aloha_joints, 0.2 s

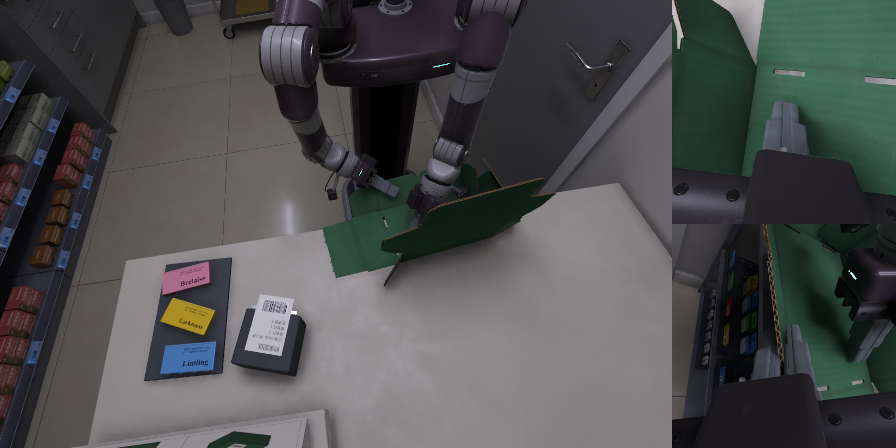R joints 18 51 46 100 -73 -64 -73, 367 -88 892, 39 78 -49, 70 9 71, 7. L joints -26 48 36 83 -20 -27 -44, 503 -67 880, 48 -41 -77, -87 -10 -49, 0. Torso joints 800. Base. Camera 852 -238 1605, -50 -1 -87, 13 99 -9
[-0.454, 0.842, 0.635, 1.446, -0.348, -0.478, -0.767, 0.00, 0.318, 0.883, 0.803, 1.751, -1.271, -1.123, -1.270, 0.08, 0.800, 0.000, 0.000, 0.000]

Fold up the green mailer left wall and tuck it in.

[-0.446, 0.755, 0.636, 1.521, -0.377, -0.462, -0.743, 0.00, 0.298, 0.860, 0.779, 1.774, -1.275, -1.080, -1.201, 0.00, 0.800, 0.000, 0.000, 0.000]
